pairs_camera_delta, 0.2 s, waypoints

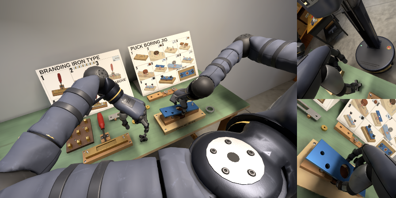R 150 44 691, 10 73 67, -38 -60 71, 32, tips 16 14 124, 16 78 125, 6 45 63, -10 43 56, -22 42 51. L -43 106 518, 9 74 66, -96 -13 26, 37, tips 15 -11 124, 15 -82 125, 7 -44 74, -10 -40 66, -22 -39 59. Base. Camera 1454, -9 -74 -67

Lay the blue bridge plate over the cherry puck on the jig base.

R: position x=-1 y=+2 z=-1 rotation rx=+0.0 ry=-0.1 rz=-0.1 grip=-15 thumb thumb_x=+3 thumb_y=+36 thumb_z=-10 index index_x=+3 index_y=-36 index_z=-11 middle middle_x=+0 middle_y=+0 middle_z=+0 ring ring_x=+0 ring_y=+0 ring_z=+0 little little_x=+0 little_y=+0 little_z=+0 | L: position x=-1 y=+0 z=+1 rotation rx=+0.0 ry=+0.0 rz=+0.0 grip=+1 thumb thumb_x=+0 thumb_y=+0 thumb_z=+0 index index_x=+0 index_y=+1 index_z=+0 middle middle_x=+0 middle_y=+0 middle_z=+0 ring ring_x=+0 ring_y=+0 ring_z=+0 little little_x=+0 little_y=+0 little_z=+0 | base forward=+0 left=+0 turn_left=+0.0
